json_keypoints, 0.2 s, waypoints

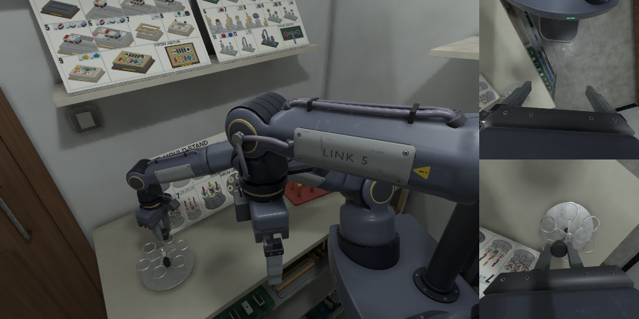R 655 -281 138, 0 0 -100, 49 87 -1, 30. L 377 25 376, 0 0 -100, 0 100 0, 110. Base. Camera 424 317 727, -5 -86 -51, -99 11 -9
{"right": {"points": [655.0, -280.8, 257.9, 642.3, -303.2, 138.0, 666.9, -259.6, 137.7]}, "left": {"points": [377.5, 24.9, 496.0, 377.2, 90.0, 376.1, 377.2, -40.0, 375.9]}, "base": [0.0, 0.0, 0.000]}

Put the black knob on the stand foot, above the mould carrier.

{"right": {"points": [659.2, -279.1, 258.2, 654.1, -287.7, 138.2, 663.9, -270.2, 138.2]}, "left": {"points": [376.9, 24.7, 496.2, 376.8, 89.7, 376.2, 376.8, -40.3, 376.1]}}
